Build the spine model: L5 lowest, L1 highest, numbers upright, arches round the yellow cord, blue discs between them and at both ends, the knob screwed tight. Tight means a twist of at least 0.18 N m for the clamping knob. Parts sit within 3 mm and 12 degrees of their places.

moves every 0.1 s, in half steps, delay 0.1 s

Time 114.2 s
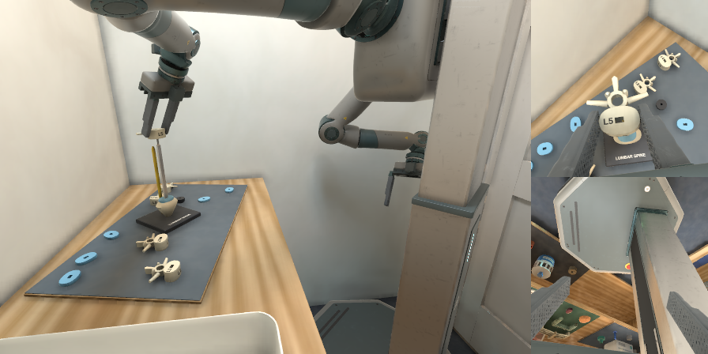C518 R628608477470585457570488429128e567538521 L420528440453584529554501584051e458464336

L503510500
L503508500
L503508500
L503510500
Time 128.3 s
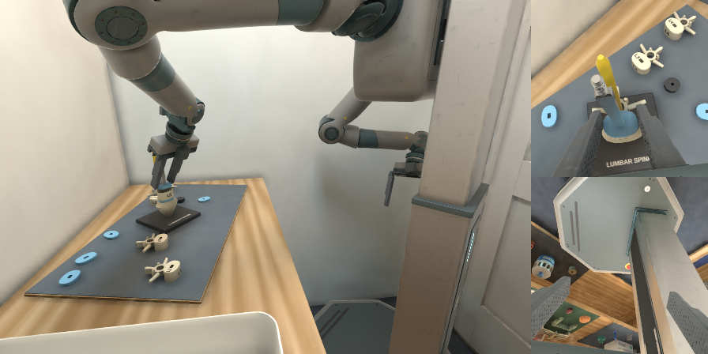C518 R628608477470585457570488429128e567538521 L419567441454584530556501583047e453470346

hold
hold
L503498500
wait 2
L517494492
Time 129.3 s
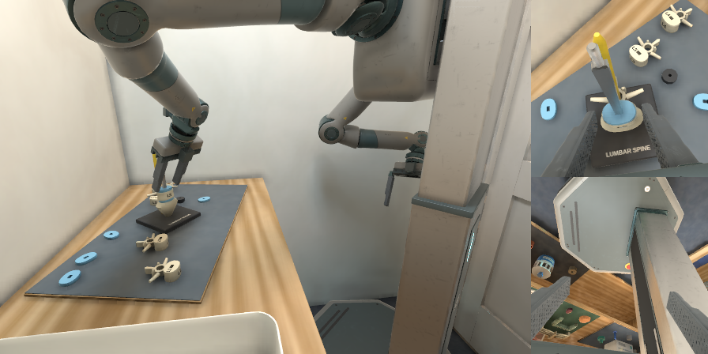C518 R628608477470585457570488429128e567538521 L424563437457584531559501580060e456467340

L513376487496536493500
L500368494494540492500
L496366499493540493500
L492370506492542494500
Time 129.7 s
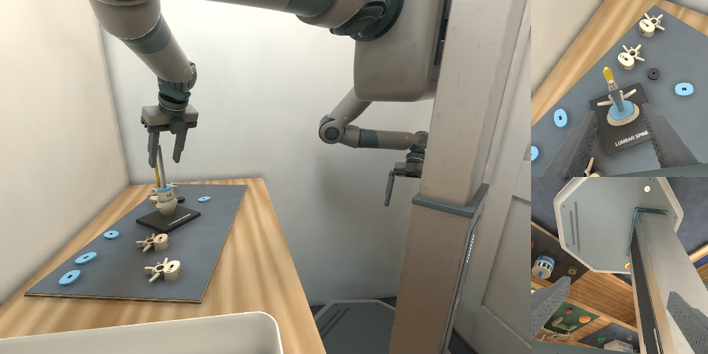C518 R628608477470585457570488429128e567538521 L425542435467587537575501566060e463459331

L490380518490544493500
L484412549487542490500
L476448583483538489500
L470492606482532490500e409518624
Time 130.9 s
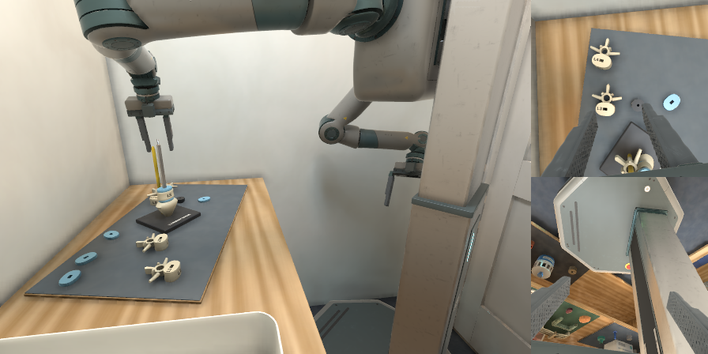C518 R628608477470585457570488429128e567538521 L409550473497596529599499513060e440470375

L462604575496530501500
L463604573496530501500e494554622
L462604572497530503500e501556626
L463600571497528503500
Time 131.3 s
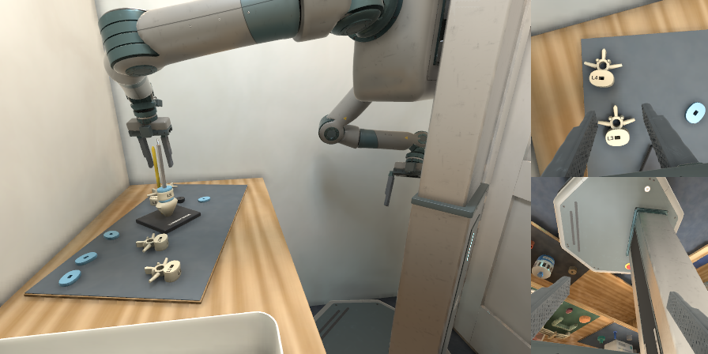C518 R628608477470585457570488429128e567538521 L402567486503596527600499495060e438479395

L466596565496526504500
L473576552496522504500
L482556538497516503500
L490532521
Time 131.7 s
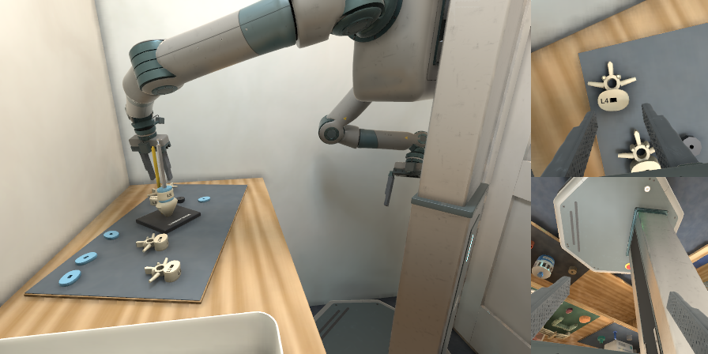C518 R628608477470585456570488429128e567538521 L397581496506597524598499481060e441487415

L496514507500504503500
hold
hold
hold
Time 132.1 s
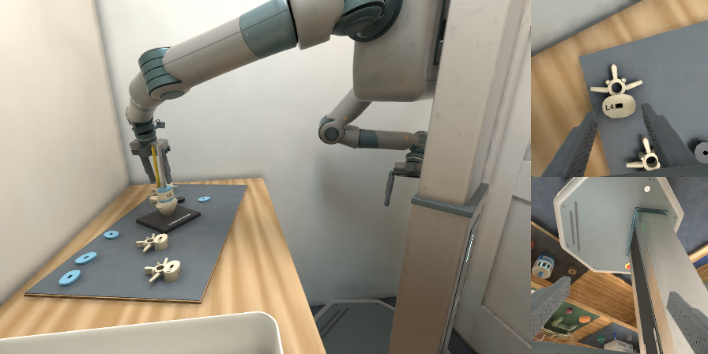C518 R628608477470585457570488429128e567538521 L396583497505597524598500479060e442489418

hold
L504508507
L506520514
L507532516500502500500
L507536513
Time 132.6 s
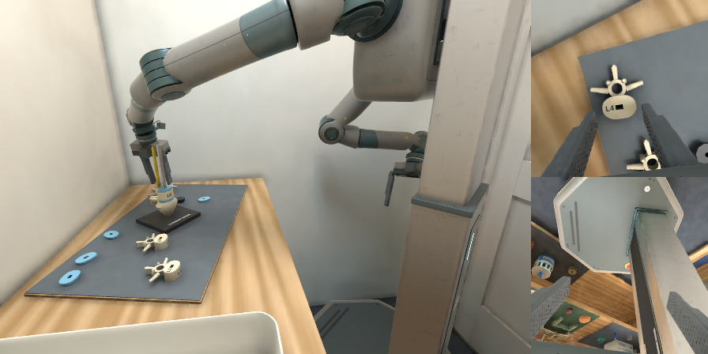C518 R628608477470585457570488429128e567538521 L396586498505597524598500479060e443491421

L504534507
L504530501
L503520500
hold
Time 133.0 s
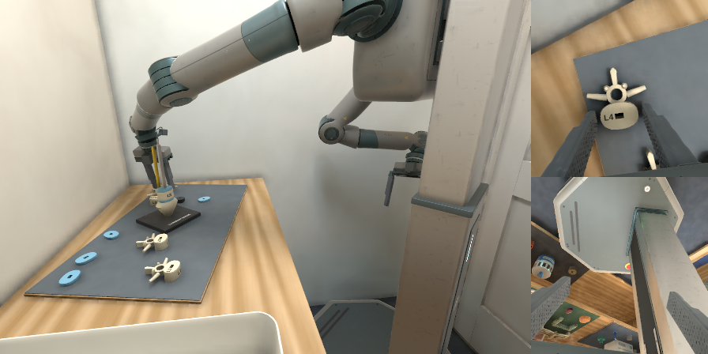C518 R628608477470585457570488429128e567538521 L396592500506597524598499479060e445494424

hold
L504496499499500501481
L504496499
hold
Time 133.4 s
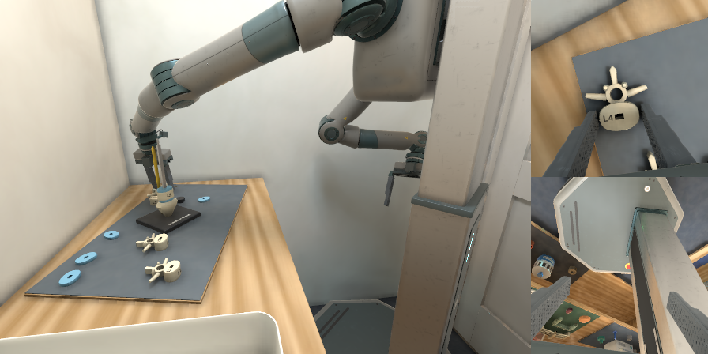C518 R628608477470585457570488429128e567538521 L396593500505597523598500479049e445494424

L503496500
hold
L503496500500500500490
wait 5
L504496499
hold
hold
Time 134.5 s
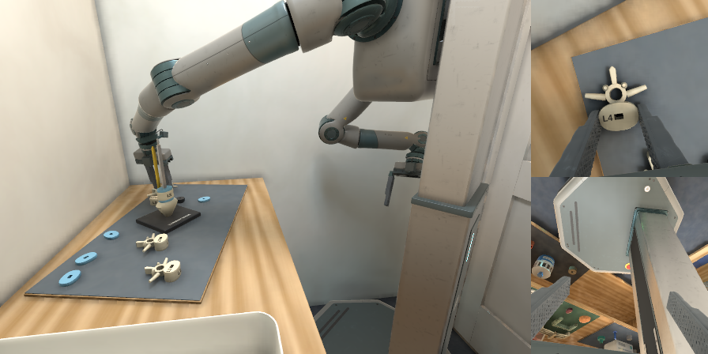C518 R628608477470585457570488429128e567538521 L396593500505597523598500479049e445494424

hold
L504478499
L504458496501498501500
L507430479501488501500
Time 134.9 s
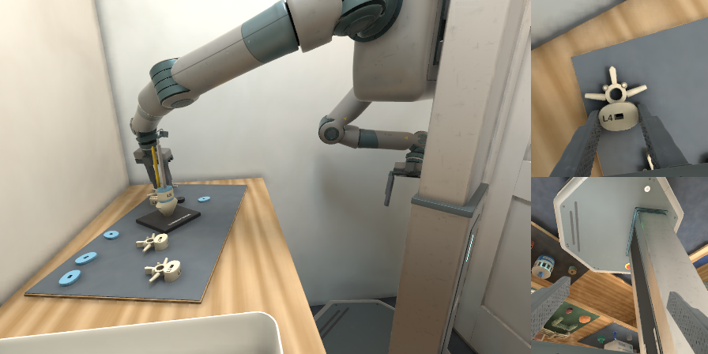C518 R628608477470585456570488429128e567538521 L397590500505597523598500479049e444493423

L513414459500476500500
L518408439499464499500
L521410428500458497500
L524416422500454497500
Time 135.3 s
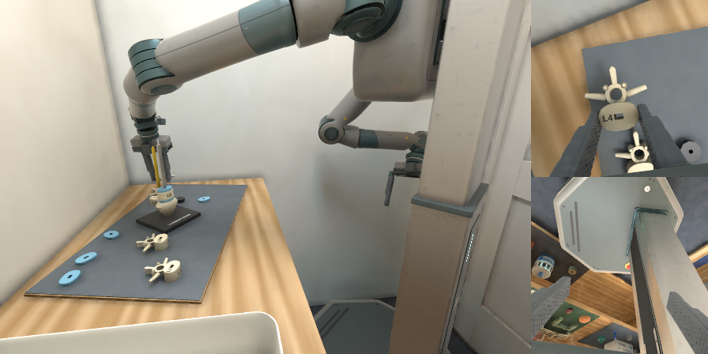C518 R628608477470585457570488429128e567538521 L398576491500597524600501496049e439483405

L526418421499454499500
L523414421499454499500
L521408422499454499500
L519402422499452499500
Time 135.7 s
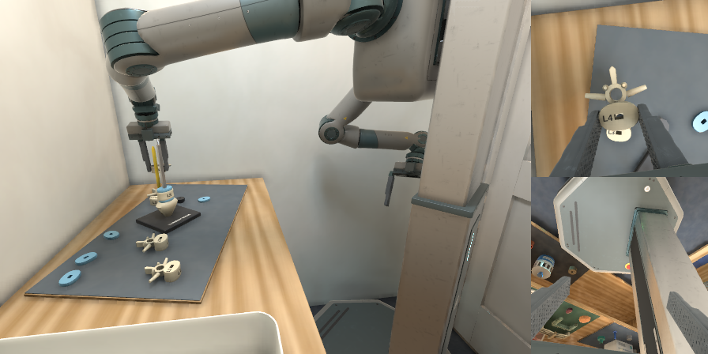C518 R628608477470585457570488429128e567538521 L402562478494597523597500523049e438474387

L519398422499452499500
L520394421499452499500
L524396419499452499500e516452422
L534398418499452499500e519452425
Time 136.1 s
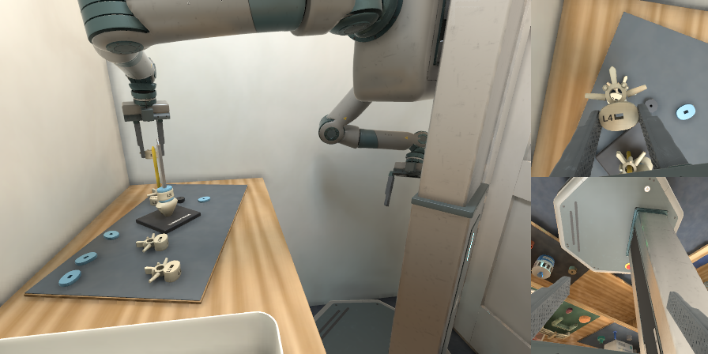C518 R628608477470585457570488429128e567538521 L405545465488597520587500549049e440466372

L544404417499454499500
L555410414500454500500
L564418411500454500500
L568428412501454501500
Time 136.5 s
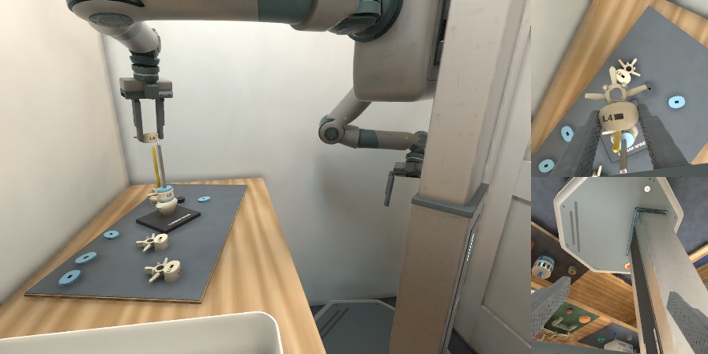C518 R628608477470585457570488429128e567538521 L413530451483597517570500571049e446460357

L568444418500456500500
L551478441500468500500
L531510466
L514522486
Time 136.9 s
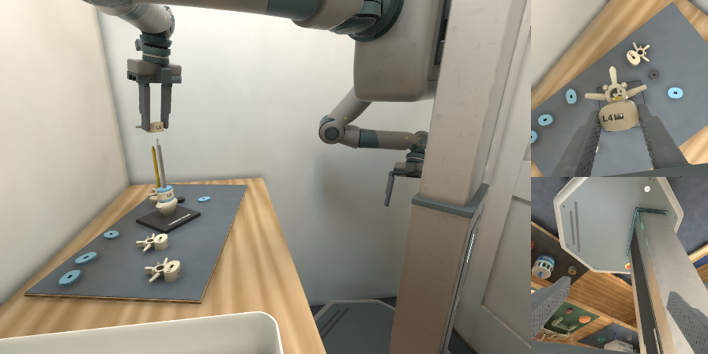C518 R628608477470585457570488429128e567538521 L422525439479597513555500584049e451458347

L506516497500498500500
hold
hold
L504496499500500500500
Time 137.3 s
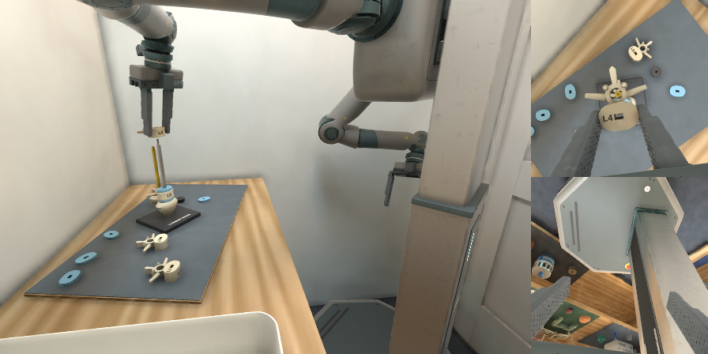C518 R628608477470585456570488429128e567538521 L422527439479597513554500584049e451459347

hold
hold
L501500501
L501502501
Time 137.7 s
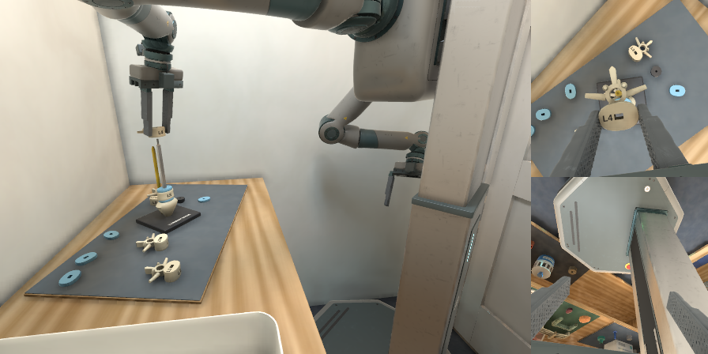C518 R628608477470585457570488429128e567538521 L422527439480597513554500584049e451459347

L503506500
L503508500
L503510500
L503510500
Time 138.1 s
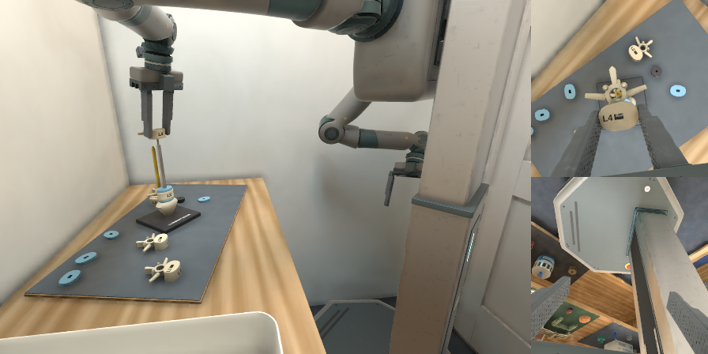C518 R628608477470585457570488429128e567538521 L422529439480597513554500584049e451459347

L503510500
L503510500
L503510500
L503510500
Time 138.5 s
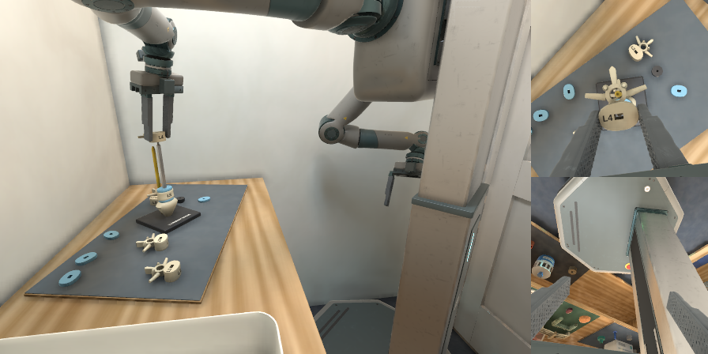C518 R628608477470585457570488429128e567538521 L422531439480597513554500584049e451460347

L504510499
L504510499
L503508500
L503508500
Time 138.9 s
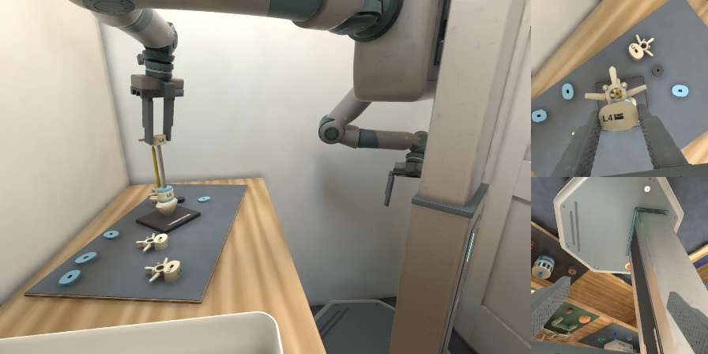C518 R628608477470585457570488429128e567538521 L422533439480597513554500584049e451460347

L503506500
L503504500
hold
hold
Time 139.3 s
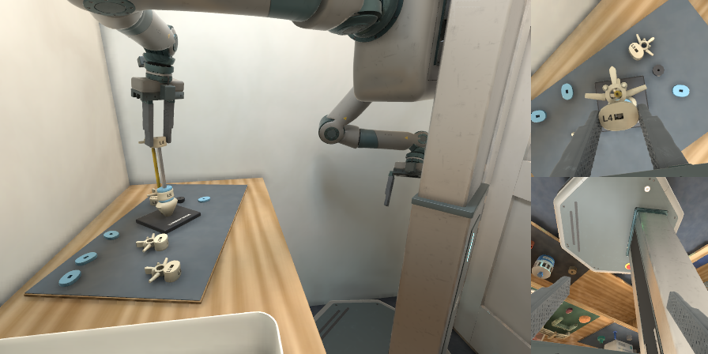C518 R628608477470585457570488429128e567538521 L422534439480597513554500584049e451460347

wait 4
L504498501
hold
hold
L503514500
L503532500
L503560500
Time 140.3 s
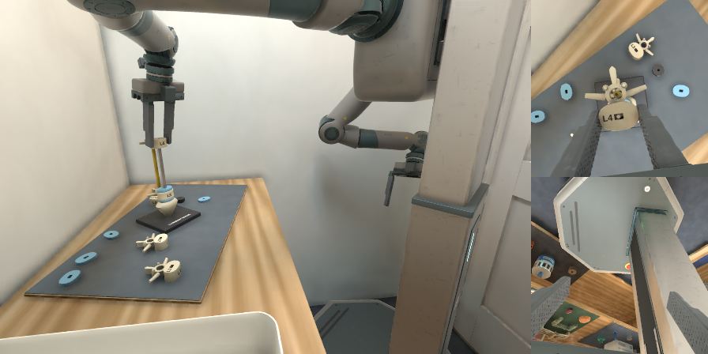C518 R628608477470585457570488429128e567538521 L422537439480597513554500584049e451461347

L503580500
L503594500e491518517
L503600500
L503594500
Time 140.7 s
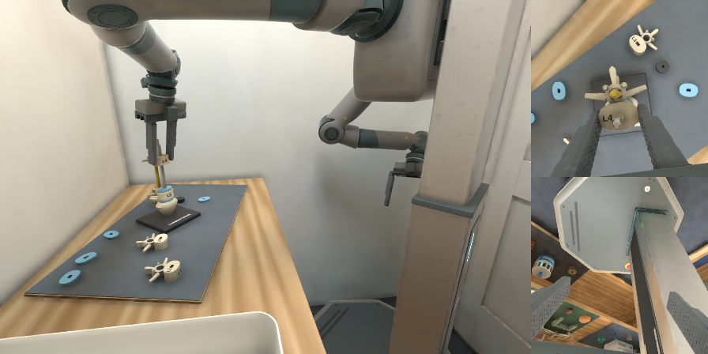C518 R628608477470585457570488429128e567538521 L422552439480597513554500584049e449464350

L504584499
L504566499
L503546500500500500514
L503524500
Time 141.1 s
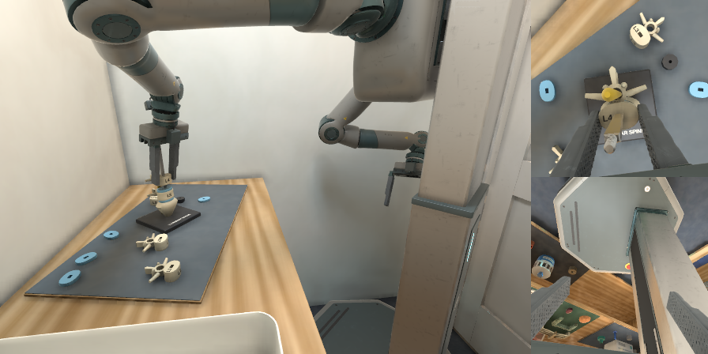C518 R628608477470585457570488429128e567538521 L422565439480597513554500584053e448468352

L503510500
hold
L503498500
hold
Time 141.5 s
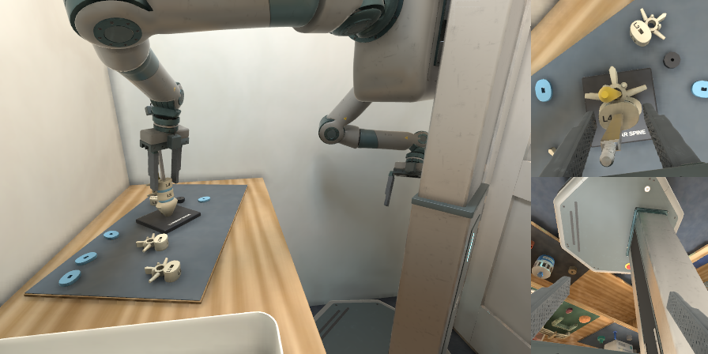C518 R628608477470585457570488429128e567538521 L422566439480597513554500584063e448469353

hold
L518494490
L533490476500498500500
L543482452499488499500
L543476432497474497500
L531474424497462494500
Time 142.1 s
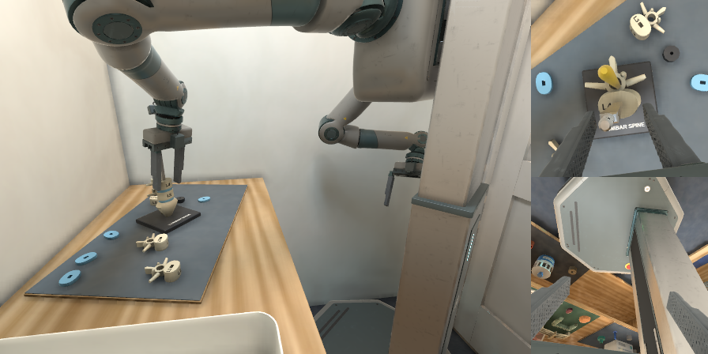C518 R628608477470585457570488429128e567538521 L426565434480597512551500586063e451467347

L517476424497456494500
L502480428497452492500
L493484434497452492500
L485490439497452492500
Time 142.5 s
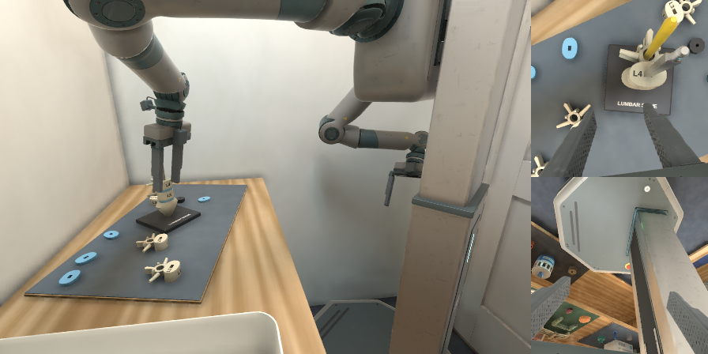C518 R628608477470585457570488429128e567538521 L429561422481598506527500596063e456464339

L477496446499452493500
L469504455499452493500
L460510460500450494500
L453518467500450494500
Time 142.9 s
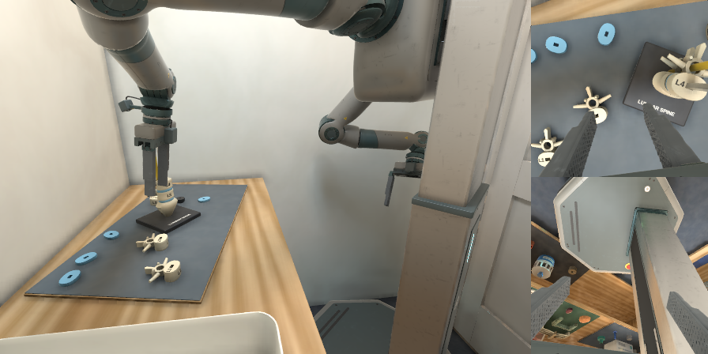C518 R628608477470585457570488429128e567538521 L424561413485599500499500600063e458463337

L448522473500452494500
L443526480500452494500
L442530487501452496500
L443534494501452496500e474514540
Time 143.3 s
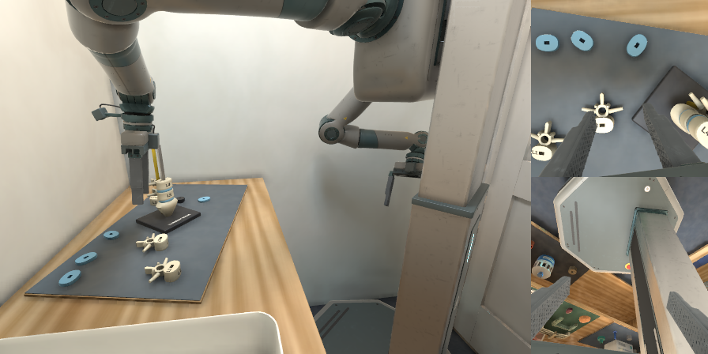C518 R628608477470585457570488429128e567538521 L415565408490599497471500596063e455465341

L443536500501452496500
L442538507503452494500
L442542513504452496500
L442546518504452496500
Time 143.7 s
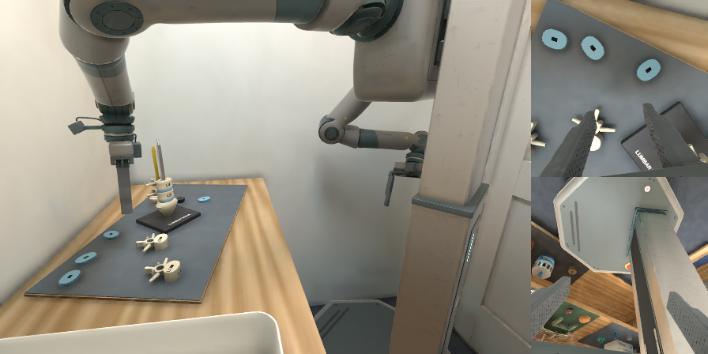C518 R628608477470585457570488429128e567538521 L405572408495600496445501584063e451468348

L445548524504452496500
L446548525506452494500
L448546527507454496500
L456536521506462497500
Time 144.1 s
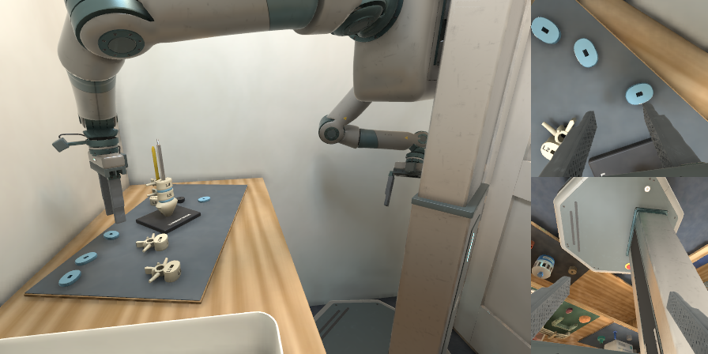C518 R628608477470585457570488429128e567538521 L395581412499600498424501565063e446474359

L469526517503474500500
L483512508501484501500
hold
hold
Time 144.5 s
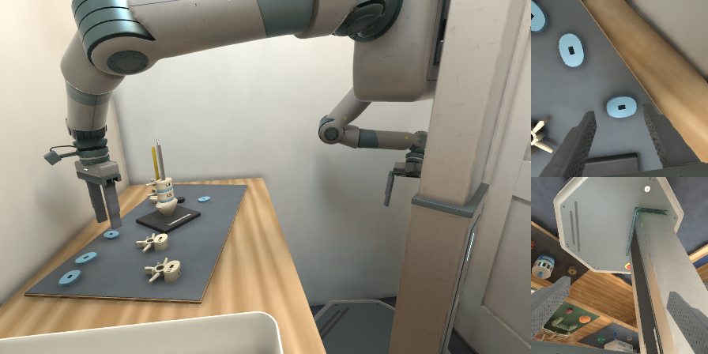C518 R628608477470585457570488429128e567538521 L390585415501600500415501552063e445477364

hold
L503508500500502500500
L501518501
L503532503500502500500
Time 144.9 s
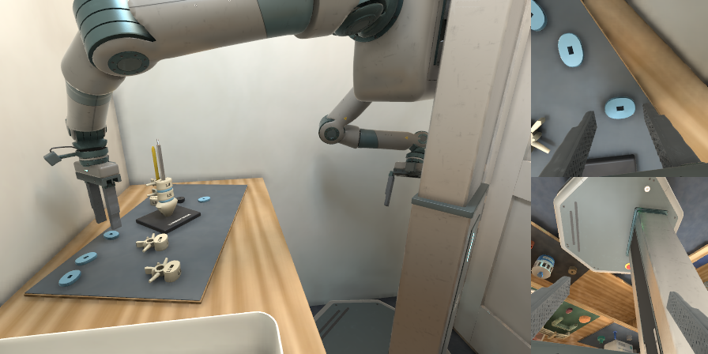C518 R628608477470585457570488429128e567538521 L389586415500600500415500552063e445478365

L501538501501502501500
L503536500
L503530500
L503516500
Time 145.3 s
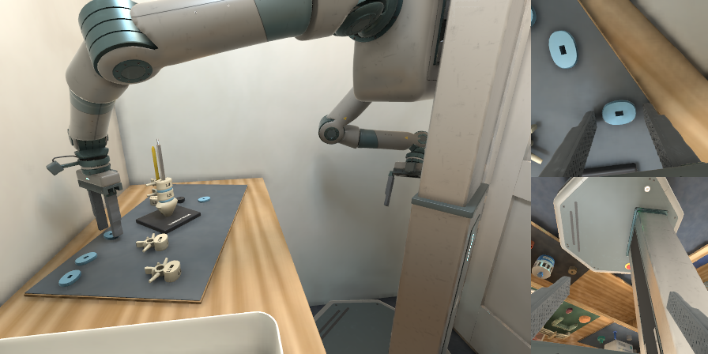C518 R628608477470585457570488429128e567538521 L389593415500600500415500553063e445481367

L503506500
hold
L503498500500500500477
hold
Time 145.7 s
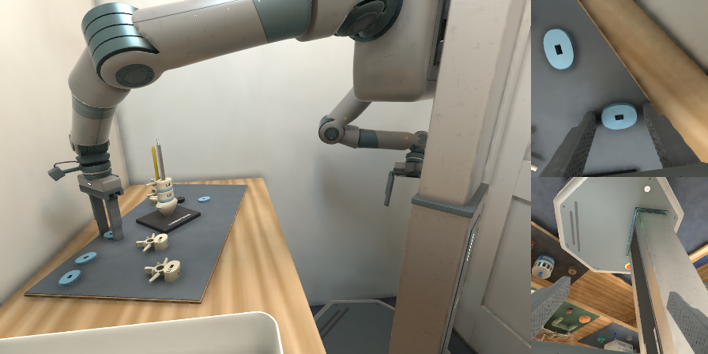C518 R628608477470585457570488429128e567538521 L389594415500600500415500553063e445482367

hold
hold
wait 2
L503478500499502501490
L504458501499504501500e497476492
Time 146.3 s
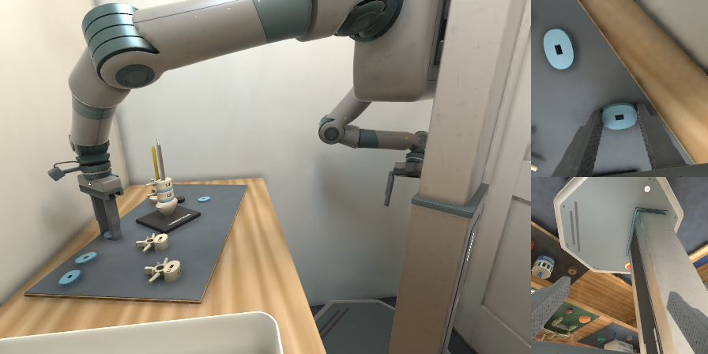C518 R628608477470585457570488429128e567538521 L389594415500600500415500553046e445482367

L510434507500514500500e497464483
L518422513500526500500
L524424518500538500500
L528430520500546500500
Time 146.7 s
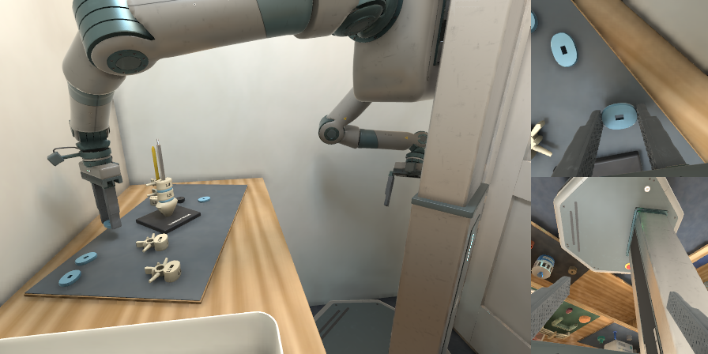C518 R628608477470585457570488429128e567538521 L391583417499600500423499564046e445475363

L530436524499548499500
L530438524499550499500
L531432526500550500500
L532424524500550500500
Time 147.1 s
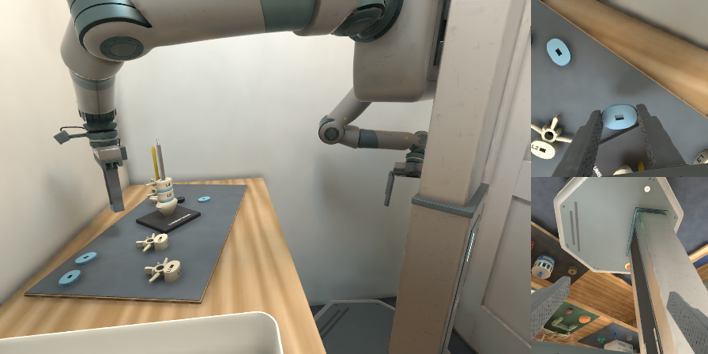C518 R628608477470585457570488429128e567538521 L396572421500600500444500583046e445471360

L532412524500548500500
L537400526500548500500
L538388527500548500500
L540378528499548499500
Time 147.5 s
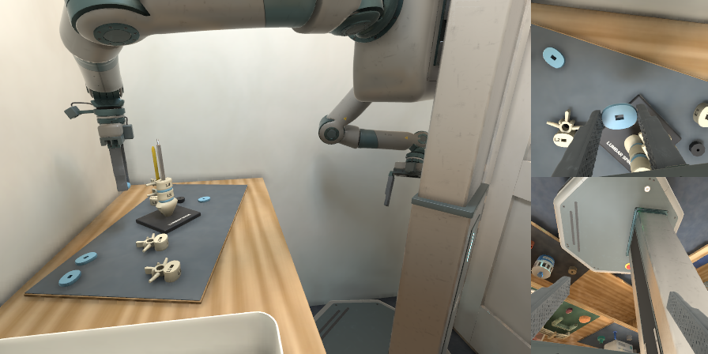C518 R628608477470585457570488429128e567538521 L401557425499600500470500595046e446466356

L540374528499548499500
L542376528500548497500e500464494
L542388528500550497500
L542402528500550497500
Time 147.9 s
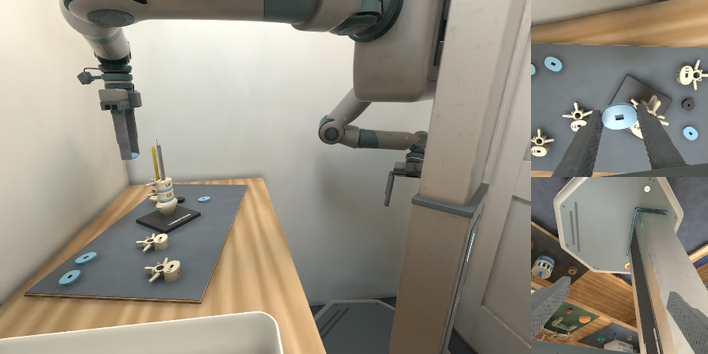C518 R628608477470585456570488429128e567538521 L408536430499600500498500600046e447460354

L544422527499550499500
L544440527500548500500
L545458528500548500500
L544470527500548500500
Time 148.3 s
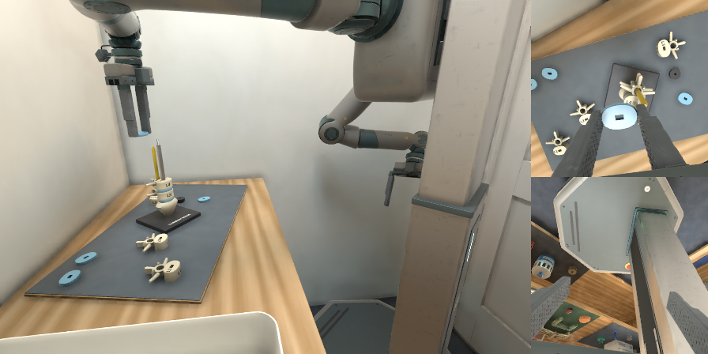C518 R628608477470585457570488429128e567538521 L414525435500600500527500596046e446458355

L544486527499548499500
L541498524499544499500
L531518517501532499500
L518532510501518499500
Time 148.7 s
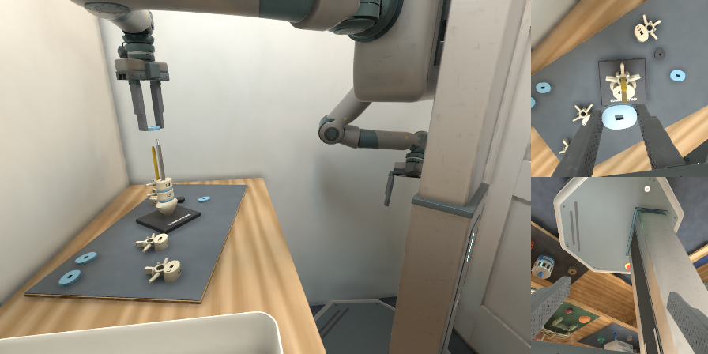C518 R628608477470585457570488429128e567538521 L421525439500600500550500586046e445458358

L510528504
hold
hold
hold
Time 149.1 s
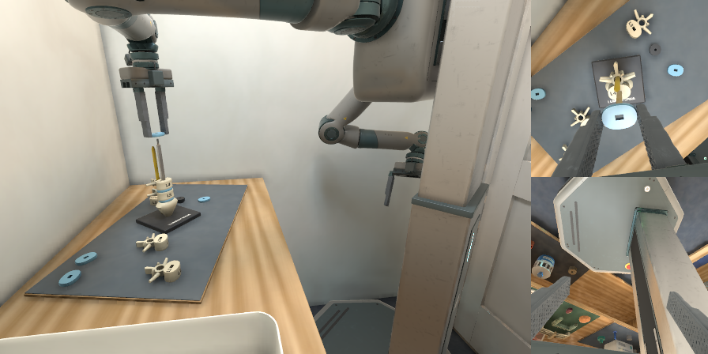C518 R628608477470585457570488429128e567538521 L422529439501600500553500585046e445459358

L503498500
hold
L503500500
L504504499499502501500
L504506499
L504508499
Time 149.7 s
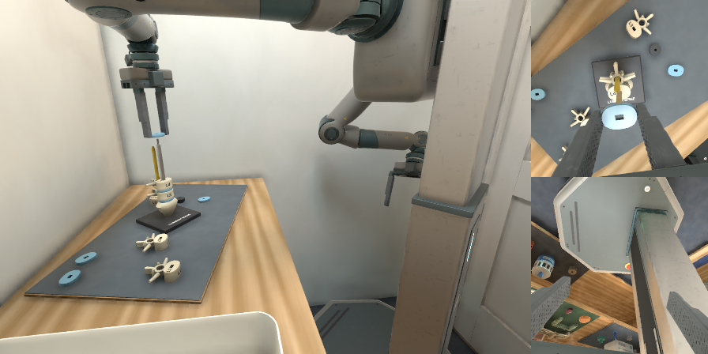C518 R628608477470585457570488429128e567538521 L422529439500600500553500585046e445459358

L503510500
L503510500
L503510500
L503510500
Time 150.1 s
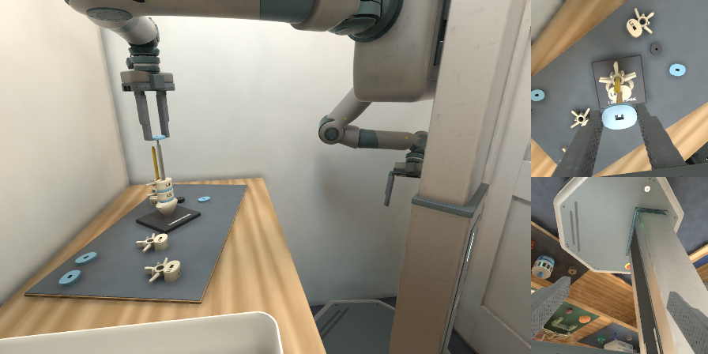C518 R628608477470585457570488429128e567538521 L422531439500600500554500584046e445460358

L503510500
L503510500
L503510500
L503510500
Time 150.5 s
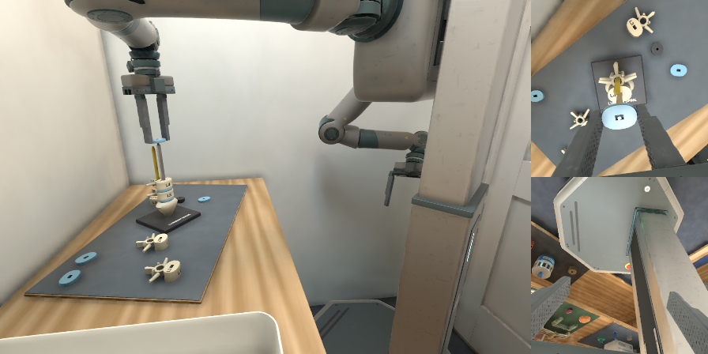C518 R628608477470585457570488429128e567538521 L422533439500600499554500584046e445461358

L503510500
L503510500
L504508499
hold
